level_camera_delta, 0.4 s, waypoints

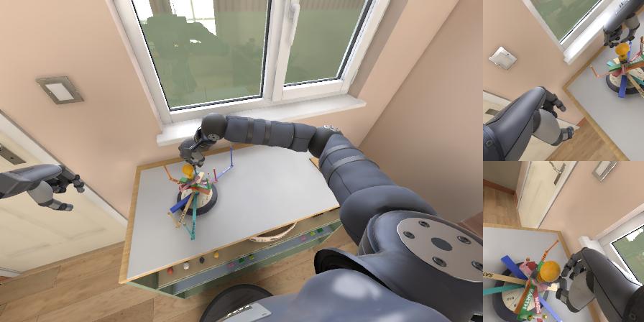R -177 439 408, -3 100 2, -89 -4 46, 0, tips 17 36 106, 19 55 108, 7 43 74, -10 40 66, -21 39 59. L -423 354 216, 0 100 2, 11 2 -99, 20, tips 15 -22 125, 15 -72 126, 6 -43 74, -10 -40 66, -21 -39 60. Base. Head -26 46. Camera 624, 0 72 70, 100 0 0

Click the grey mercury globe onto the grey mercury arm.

R501503502498500499500t500505500i500497500m500500500r500500500l500500500 L500500500500500500501t500501500i500500500m500500500r500500500l499500500 B500500500 E499500
